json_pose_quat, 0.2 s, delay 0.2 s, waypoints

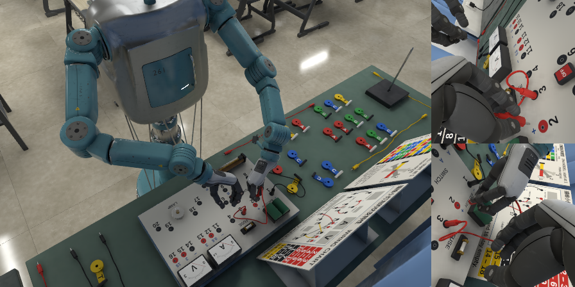R 608 -101 186, 43 -10 -90, 26 97 1, 18, tips 15 31 124, 24 64 125, 6 64 125. L 608 32 102, 28 -6 -96, -26 96 -14, 3, tips 15 -35 124, 25 -50 125, 7 -56 125. Base. Camera 958 -411 1026, -51 38 -77, 59 81 1
{"right": {"position": [0.608, -0.101, 0.186], "rotation": [0.223, 0.128, 0.966, -0.024], "gripper": 0.018, "thumb": [0.015, 0.031, 0.124], "index": [0.024, 0.064, 0.125], "middle": [0.006, 0.064, 0.125]}, "left": {"position": [0.608, 0.032, 0.102], "rotation": [0.134, -0.141, 0.980, -0.050], "gripper": 0.003, "thumb": [0.015, -0.035, 0.124], "index": [0.025, -0.050, 0.125], "middle": [0.007, -0.056, 0.125]}, "base": [0.000, 0.000, 0.000]}

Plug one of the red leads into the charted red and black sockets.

{"right": {"position": [0.609, -0.106, 0.188], "rotation": [0.224, 0.128, 0.966, -0.027], "gripper": 0.019, "thumb": [0.014, 0.030, 0.124]}, "left": {"position": [0.609, 0.032, 0.087], "rotation": [0.136, -0.141, 0.979, -0.050], "gripper": 0.000, "thumb": [0.016, -0.045, 0.120], "index": [0.022, -0.044, 0.123], "middle": [0.006, -0.051, 0.123]}, "base": [-0.001, 0.000, 0.000]}
